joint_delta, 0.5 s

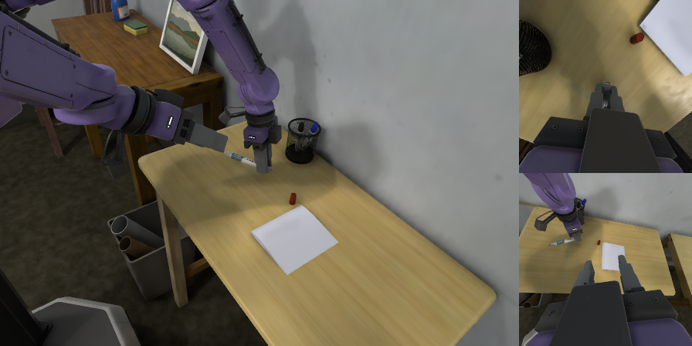R joints 124 -5 59 111 29 53 -108, 453 172 261, 65 48 -59, 75 -56 36, 46. L joints 114 5 -19 87 60 -34 -66, 535 380 49, 15 -9 -98, -29 -96 4, 14. Torso joints 771. Camera 585 -304 618, -7 75 -66, 99 15 7

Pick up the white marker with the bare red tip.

R395475418463117511574500 L487416478370451110869486
